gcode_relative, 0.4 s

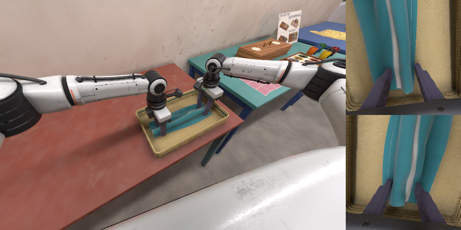R 501 -310 822, 1 0 -100, 98 21 1, 50. L 449 -62 822, 0 1 -100, -98 -21 0, 50. Base. Head -18 50. Camera 142 -24 1289, 61 -20 -77, -31 -95 0

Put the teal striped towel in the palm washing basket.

T1 G91 G1 X-0.2 Y0.0 Z-0.6 A0.0 B0.0 C0.0 S49.9
T2 G91 G1 X-0.9 Y0.0 Z4.1 A0.0 B-0.2 C-0.5 S49.9
